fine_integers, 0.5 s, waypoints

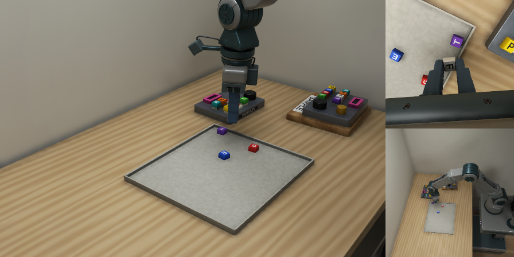R 581 -16 877, 0 0 -100, 48 -88 0, 17. Base. Camera 81 780 1318, 54 -71 -45, -79 -62 2
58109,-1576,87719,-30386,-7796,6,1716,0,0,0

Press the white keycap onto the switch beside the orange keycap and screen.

63533,-8378,88697,-26795,-16344,-81,1142,-1,5,-3
